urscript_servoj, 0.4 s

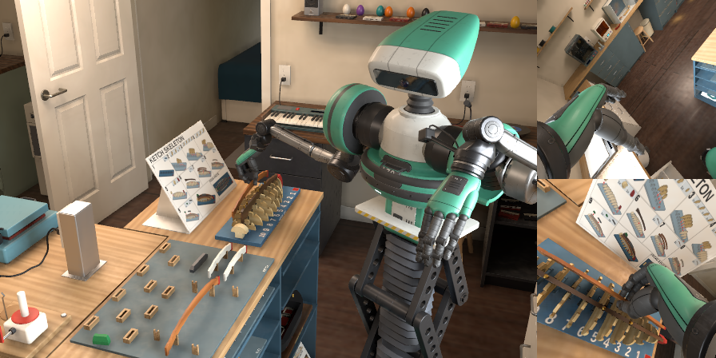R joints -32 21 85 89 41 -81 -15, -16 -713 127, -11 20 -97, 50 -84 -23, 1, tips 16 30 125, 21 46 120, 4 46 118, -10 40 66, -22 39 59. L joints 50 88 -15 128 83 -94 46, 370 335 486, -1 0 -100, -99 -16 1, 96, tips 15 12 123, 21 -106 124, 4 -106 125, -12 -107 122, -28 -104 102. Torso joints 443. Base. Camera 1248 894 1074, -59 -70 -42, -76 65 -1
servoj([-0.5581, 0.3677, 1.4861, 1.5494, 0.7211, -1.4126, -0.2692]) # right
rq_move(251) # right
set_thumb([0.016, 0.030, 0.125]) # right
set_index([0.021, 0.046, 0.120]) # right
set_middle([0.004, 0.046, 0.118]) # right
set_ring([-0.010, 0.040, 0.066]) # right
set_little([-0.022, 0.039, 0.059]) # right
servoj([0.8716, 1.5288, -0.2587, 2.2285, 1.4471, -1.6402, 0.7948]) # left
rq_move(0) # left
set_thumb([0.015, 0.012, 0.123]) # left
set_index([0.021, -0.106, 0.124]) # left
set_middle([0.004, -0.106, 0.125]) # left
set_ring([-0.012, -0.107, 0.122]) # left
set_little([-0.028, -0.104, 0.102]) # left
set_torso([0.443])
set_base([0.000, 0.000, 0.0000])

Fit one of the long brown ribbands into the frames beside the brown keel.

servoj([-0.5573, 0.3741, 1.4820, 1.5136, 0.7410, -1.4157, -0.2955]) # right
rq_move(255) # right
set_thumb([0.017, 0.037, 0.123]) # right
set_index([0.020, 0.043, 0.118]) # right
set_little([-0.021, 0.039, 0.059]) # right
servoj([0.8717, 1.5279, -0.2588, 2.2282, 1.4465, -1.6409, 0.7947]) # left
